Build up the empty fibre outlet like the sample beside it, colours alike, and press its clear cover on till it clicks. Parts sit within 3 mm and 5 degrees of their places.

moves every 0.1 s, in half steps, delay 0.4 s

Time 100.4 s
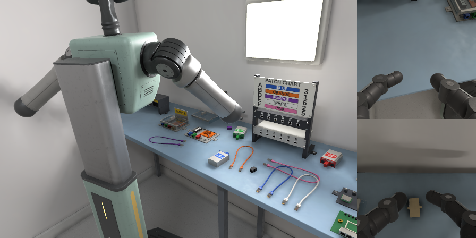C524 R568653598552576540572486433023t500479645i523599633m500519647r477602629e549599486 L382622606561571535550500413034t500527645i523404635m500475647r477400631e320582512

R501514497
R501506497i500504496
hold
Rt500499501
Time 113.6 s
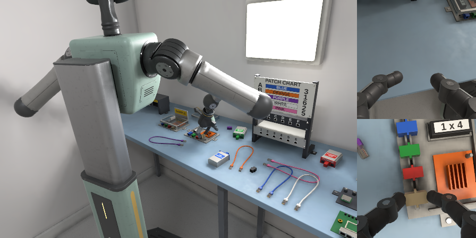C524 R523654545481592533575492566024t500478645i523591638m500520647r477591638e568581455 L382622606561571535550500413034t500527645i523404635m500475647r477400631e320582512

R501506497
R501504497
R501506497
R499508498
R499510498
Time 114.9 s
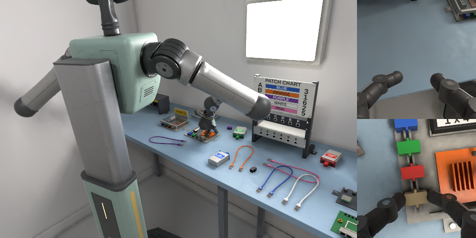C524 R523658545480593531575494566024t500478645i523591638m500520647r477591638e567583455 L382622606561571535550500413034t500527645i523404635m500475647r477400631e320582512

Rt500499500m500501500r500499501 L615498540503496501500t500495499i500497497m500507498r500499499
Rt500498500m500501500r500500501 L620500541502494499500t500499500i500495496m500501500r500497497
Rt500497500m500503500 L626500528500494500500t500496499i500496497m500505499r500498498
Ri500501499m500503500r500501499 L630500513501496502500t500496499i500499499m500504499r500501500
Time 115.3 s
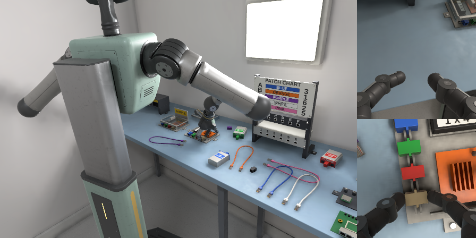C524 R523658545480593531575494566026t500477644i523591638m500521647r477591638e567583455 L396622610560571536551500414025t500522645i523402634m500480647r477400632e322586522

Ri500506495r500506495 L633502499503496501500t500499500i500497497m500501500r500496497
Ri500509493r500506496 L634504490503494501500t500501501m500497501r500496496e588550575
Ri500509493 L636506486502494499500r500492493e610562561
R501496497i500506495r500509493 L636506486500496500500m500498501r500496496
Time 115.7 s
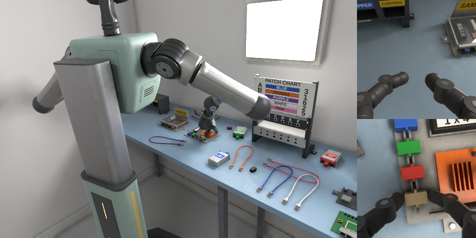C524 R523658545480593531575494566030t500475645i523591638m500523647r477591639e567583455 L423623618559571539554501416019t500519644i523400632m500484646r477401633e329590545

R502476496504500502500i500504497r500506495 L634510490501496502500r500496496
R508454490509502506500r500506495 L631510497503494501500
R522442472515508514500 L630512503r500499499e634550498
R538436457521514520500 L630514505501496502500e620532502
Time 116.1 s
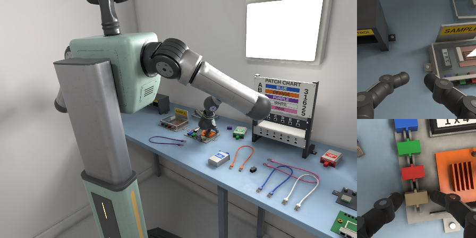C524 R523658545480593531575494566033t500474645i523600632m500525647r477595636e567582455 L453624617557571542558502418020t500519645i523398630m500482646r477400631e351602560

R554438441524520520500r500501499 L628518506501494502500e593502526
R564444431521526517500 L622522511503494501500e577482544
R568448426519528514500 L619530515502494499500e578472550
R573452423516530513500 L619536518502494499500e587466549
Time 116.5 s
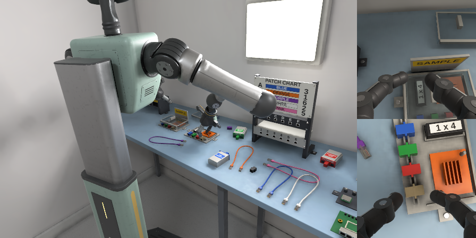C524 R526648541475588540578494562033t500474645i523603629m500525647r477602630e571570440 L484626617555571544560503420020t500519645i523398629m500482647r477397629e380611563

R577458421514532510500r500502498e484336480 L605542518502496499500
R581460417512534506500 L591544515502496499500
R580460416509536506500 L563538510
R576464416506534505500 L538530506503498498500
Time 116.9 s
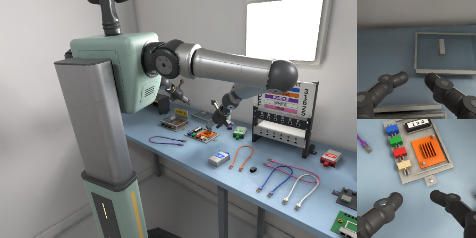C524 R539637528475579556588495547033t500474645i523603629m500525647r477601631e573542425 L509631618552571547563505422020t500519645i523398629m500482647r477397629e394607570

R570464425505532504500 L515520504
R561466436504528502500
R543472453503520501500
R529478468503512501500
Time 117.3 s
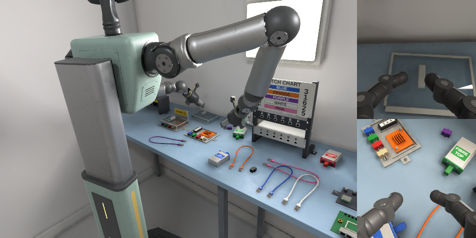C524 R559627509487573567598499520033t500474645i523603629m500525647r477601631e566506422 L531640621551571549565506424020t500520645i523398629m500482647r477398629e413601575

R515486483500506500500
R504494495500504500500
hold
L497498499
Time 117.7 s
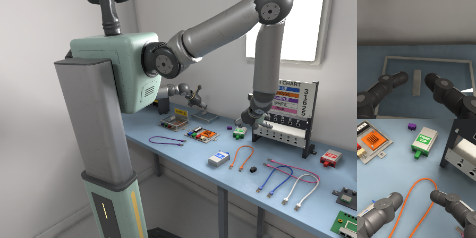C524 R572621496499571571600500502033t500474645i523603629m500525647r477601631e561497420 L532642621551570549565506424020t500520645i523398629m500482647r477398629e413601575

hold
hold
R496498501
R493498500 L498496497
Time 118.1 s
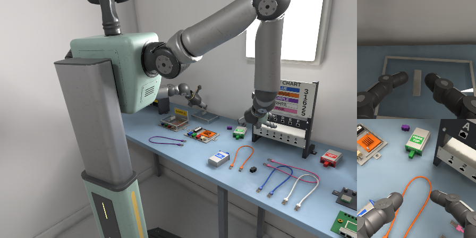C524 R573620495500571571600500499033t500474645i523603629m500525647r477601631e560497420 L532642621551570549565506424020t500520645i523398629m500482647r477398629e413601575

hold
R497498499
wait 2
L500508500
L502520503500502500500
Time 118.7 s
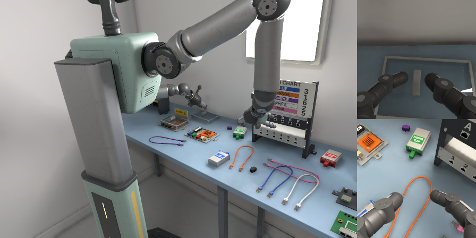C524 R573620495500571571600500499033t500474645i523603629m500525647r477601631e560497420 L532642621551570549565506424020t500520645i523398629m500482647r477398629e413601575

L501528502
L498528501
L497524499
L497518499
L499508498
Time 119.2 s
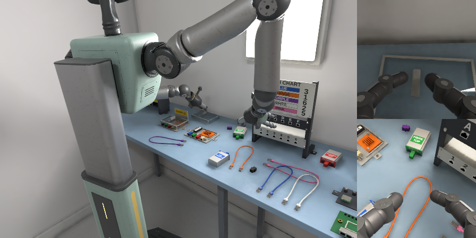C524 R573620495500571571600500499033t500474645i523603629m500525647r477601631e560497420 L533646622551571549565506424020t500520645i523398629m500482647r477398629e414601574

hold
hold
Lt500498500m500502500
Lt500495500m500505500
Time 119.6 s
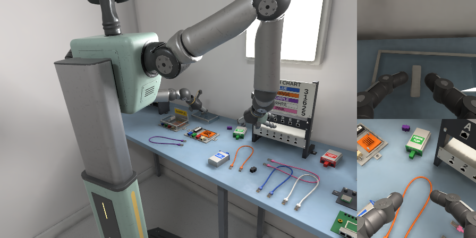C524 R573620495500571571600500499033t500474645i523603629m500525647r477601631e560497420 L533651622551571549565506424020t500520645i523398629m500482647r477398629e415601574

Lt500495500
Lt500495500m500505500
Lt500495500m500505500
Lt500495500m500505500
Lt500498499m500504498
Lt500495498i500504504m500509496r500504504
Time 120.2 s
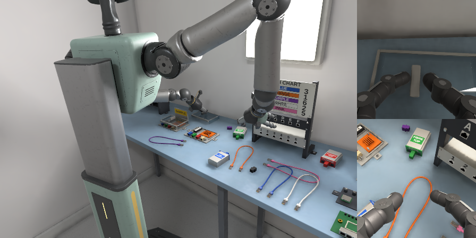C524 R573620495500571571600500499033t500474645i523603629m500525647r477601631e560497420 L533651622551571549565506424013t500516645i523398629m500486647r477398629e415601574

Lt500494497i500506505m500511495r500506505
Lt500493497i500506505m500511496r500506505
Lt500493497i500506505r500506505
L496498498i500506505r500506505
Li500507505r500507505
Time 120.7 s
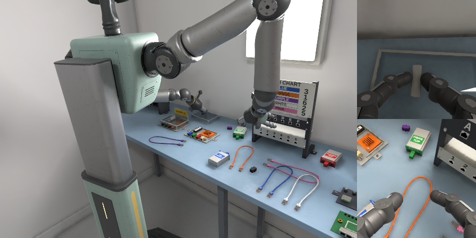C524 R573620495500571571600500499033t500474645i523603629m500525647r477601631e560497420 L533651622551571549565506424008t500514645i523400632m500488647r477400631e415601574

L497494499
L501474504e506492508
L507446507i500504503r500505503e511488512
L516418501i500505503r500506503e520486508
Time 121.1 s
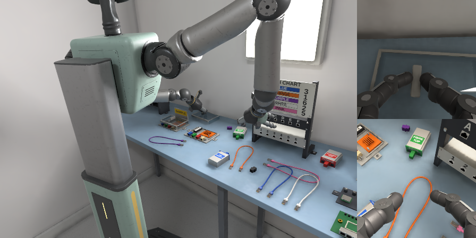C524 R573620495500571571600500499033t500474645i523603629m500525647r477601631e560497420 L533651621551571549565506424008t500513645i523407638m500488647r477407637e414601574

L519408482497498499500e526490499
L506424435499494498500i500501500r500505502e512504489
L489456389500492500500i500501500r500505502e493516486
L475486364500494500500i500502501r500505503e482516488
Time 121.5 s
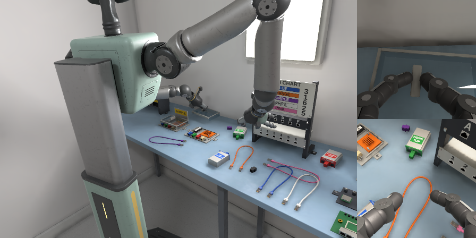C524 R573620495500571571600500499033t500474645i523603629m500525647r477601631e560497420 L535640622551571549565506424008t500513645i523413641m500488647r477414641e416600575

L466504366500496500500i500504502r500504502e479508498
L460520367500496500500e483500507
L459530373500496500500e495492513
L463540390500496500500i500503501e506486515
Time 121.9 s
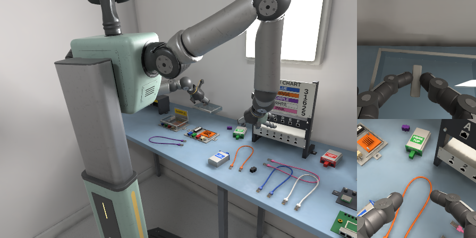C524 R573620495500571571600500499033t500474645i523603629m500525647r477601631e560497420 L534629602549570551568505427008t500513645i523416642m500488647r477420644e415602573

L467544409e516484513
L473542436
L483534461498498501500i500502501
L490518482
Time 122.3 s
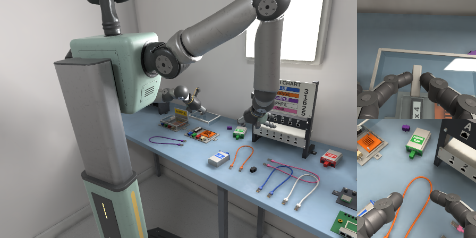C524 R573620495500571571600500499033t500474645i523603629m500525647r477601631e560497420 L527634578548570552570505429008t500513645i523419644m500488647r477422645e412601575

L495506493500500500500
hold
hold
L499502503497498499500
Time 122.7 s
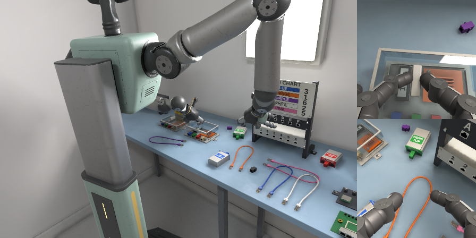C524 R573620495500571571600500499033t500474645i523603629m500525647r477601631e560497420 L522643565547571553571505430008t500513645i523422645m500488647r477423645e415598578

L501508502496496501500
L500512500
L497512499
hold
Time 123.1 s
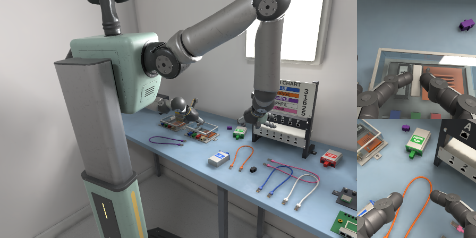C524 R573620495500571571600500499033t500474645i523603629m500525647r477601631e560497420 L523644566547571553571505430008t500513645i523423645m500488647r477423645e415598577

hold
hold
L497502499499500498500
L498504501
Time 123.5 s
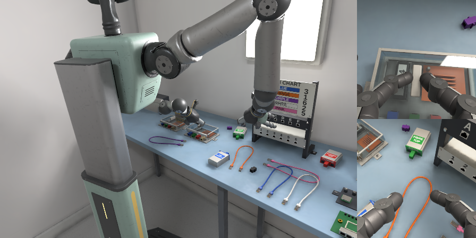C524 R573620495500571571600500499033t500474645i523603629m500525647r477601631e560497420 L523646566546572552572504431008t500513645i523423645m500488647r477423645e415600576

L497506499
L497506499
L497508499
L497508499
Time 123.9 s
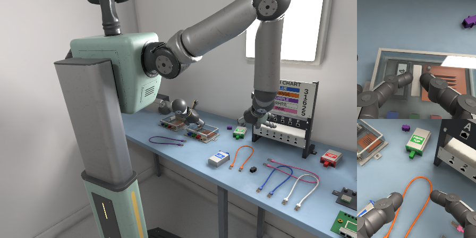C524 R573620495500571571600500499033t500474645i523603629m500525647r477601631e560497420 L523647566546572552572504431008t500513645i523423645m500488647r477423645e415600575

hold
hold
L497502499
hold
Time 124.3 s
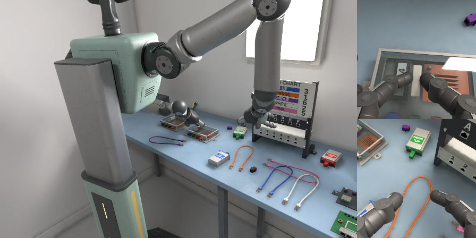C524 R573620495500571571600500499033t500474645i523603629m500525647r477601631e560497420 L523649566546572552572503431008t500513645i523423645m500488647r477423645e415600575

hold
L497508499
L497514499
L494520499
L494524499
L494528499e496516483
L494532502
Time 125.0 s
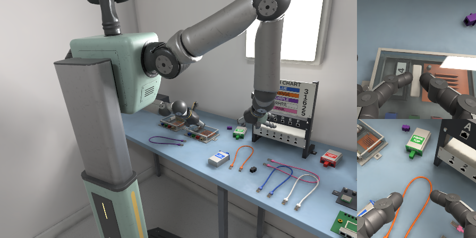C524 R573620495500571571600500499033t500474645i523603629m500525647r477601631e560497420 L523649566547572552572503431007t500512644i523423645m500488647r477423645e415600575

L492532503
hold
hold
L492522503
